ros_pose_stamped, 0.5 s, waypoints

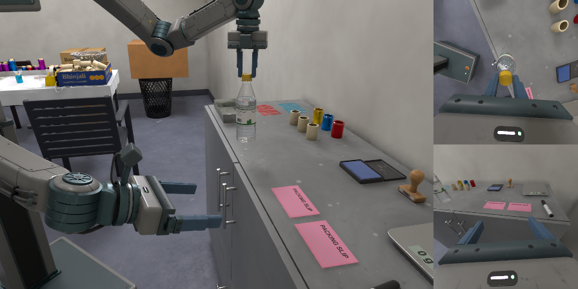R 711 47 126, 48 82 -31, 87 -50 0, 100. L 540 514 257, 2 -1 -100, 94 33 2, 30. Camera 992 -314 454, -51 75 -42, 83 56 -1
right_pose: {position: {x: 0.7108, y: 0.0467, z: 0.1259}, orientation: {x: -0.701, y: -0.405, z: -0.509, w: 0.292}}
right_gripper: {position: 0.0999}
left_pose: {position: {x: 0.5404, y: 0.5142, z: 0.2574}, orientation: {x: 0.577, y: 0.816, z: 0.002, w: 0.011}}
left_gripper: {position: 0.0303}

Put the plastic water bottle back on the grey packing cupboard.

right_pose: {position: {x: 0.7104, y: 0.0465, z: 0.1263}, orientation: {x: -0.701, y: -0.405, z: -0.510, w: 0.292}}
left_pose: {position: {x: 0.4906, y: 0.5976, z: 0.2366}, orientation: {x: 0.512, y: 0.859, z: 0.001, w: -0.002}}
left_gripper: {position: 0.0003}
